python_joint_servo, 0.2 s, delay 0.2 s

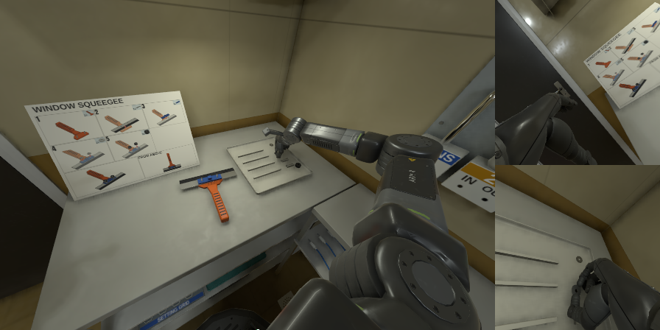R joints 103 82 -110 88 59 -53 60, 501 -588 816, 1 0 -100, 78 -63 0, 7, tips 18 31 107, 18 62 108, 6 43 67, -10 41 59, -21 40 54. L joints 44 65 -30 130 29 -62 52, 529 270 961, 53 -4 -85, -85 7 -53, 96, tips 15 12 123, 21 -106 124, 4 -106 125, -13 -107 122, -28 -104 102. Torso joints 208. Base. Head -39 36. Camera 124 -56 1300, 55 -50 -67, -62 -78 8
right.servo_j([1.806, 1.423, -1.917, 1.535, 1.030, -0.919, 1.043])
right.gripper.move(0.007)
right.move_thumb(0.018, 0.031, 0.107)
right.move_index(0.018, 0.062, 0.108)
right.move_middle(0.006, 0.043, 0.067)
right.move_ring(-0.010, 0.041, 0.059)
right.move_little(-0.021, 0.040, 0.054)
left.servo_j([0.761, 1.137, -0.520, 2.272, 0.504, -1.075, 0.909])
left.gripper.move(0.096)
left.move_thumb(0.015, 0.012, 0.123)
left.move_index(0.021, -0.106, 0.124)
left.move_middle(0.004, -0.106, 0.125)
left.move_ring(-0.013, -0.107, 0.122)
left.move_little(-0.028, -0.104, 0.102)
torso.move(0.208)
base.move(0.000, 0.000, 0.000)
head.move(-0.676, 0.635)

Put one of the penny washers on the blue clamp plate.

right.servo_j([1.829, 1.434, -1.890, 1.546, 1.048, -0.962, 1.010])
right.gripper.move(0.000)
right.move_thumb(0.018, 0.033, 0.105)
right.move_index(0.019, 0.056, 0.105)
right.move_middle(0.006, 0.043, 0.065)
right.move_ring(-0.010, 0.042, 0.058)
right.move_little(-0.021, 0.041, 0.052)
